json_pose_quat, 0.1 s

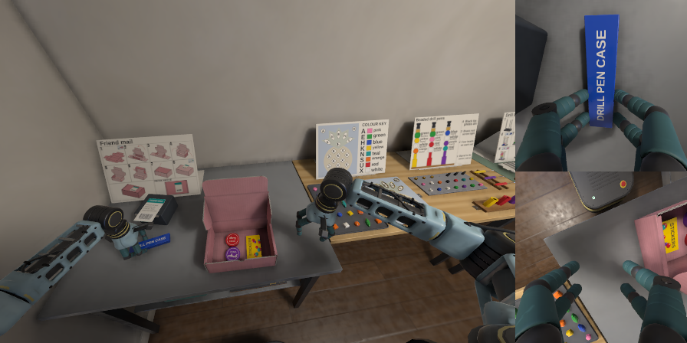R 416 -237 913, 0 9 -100, 38 92 9, 58, tips 19 -37 131, 19 37 131, -19 37 131, -19 -37 131. L 511 391 797, 10 2 -99, -97 -22 -11, 29, tips 19 23 130, 19 -23 131, -19 -23 131, -19 23 131. Base. Camera 137 -12 1445, 75 -11 -66, -15 -99 0
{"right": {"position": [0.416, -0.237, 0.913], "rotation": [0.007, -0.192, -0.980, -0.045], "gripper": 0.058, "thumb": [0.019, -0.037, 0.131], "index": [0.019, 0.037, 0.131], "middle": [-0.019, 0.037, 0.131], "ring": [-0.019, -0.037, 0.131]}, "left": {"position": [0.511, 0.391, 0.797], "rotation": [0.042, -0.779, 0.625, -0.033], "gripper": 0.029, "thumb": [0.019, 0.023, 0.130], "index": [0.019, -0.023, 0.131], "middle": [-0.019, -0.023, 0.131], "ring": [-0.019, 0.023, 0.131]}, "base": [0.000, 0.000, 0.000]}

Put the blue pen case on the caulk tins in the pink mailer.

{"right": {"thumb": [0.019, -0.036, 0.131]}, "left": {"position": [0.510, 0.390, 0.812], "gripper": 0.015, "thumb": [0.019, 0.013, 0.128], "index": [0.019, -0.007, 0.126], "middle": [-0.019, -0.009, 0.126], "ring": [-0.019, 0.008, 0.126]}}
